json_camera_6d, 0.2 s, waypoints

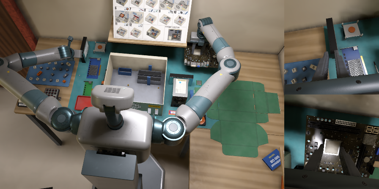R 354 -275 1732, 0 46 89, 99 10 -5, 46. L -413 -265 1735, 7 -14 99, 99 10 -6, 18. Base. Camera 2401, -1 -45 -89
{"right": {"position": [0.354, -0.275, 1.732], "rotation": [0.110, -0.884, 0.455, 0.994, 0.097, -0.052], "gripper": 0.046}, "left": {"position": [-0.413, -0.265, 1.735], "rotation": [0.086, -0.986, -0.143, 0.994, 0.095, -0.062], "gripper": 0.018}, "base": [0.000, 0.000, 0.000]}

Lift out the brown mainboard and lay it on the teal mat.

{"right": {"position": [0.354, -0.228, 1.818], "rotation": [0.109, -0.888, 0.447, 0.994, 0.095, -0.054], "gripper": 0.036}, "left": {"position": [-0.413, -0.265, 1.735], "rotation": [0.085, -0.986, -0.144, 0.993, 0.095, -0.063], "gripper": 0.018}, "base": [0.000, 0.000, 0.000]}
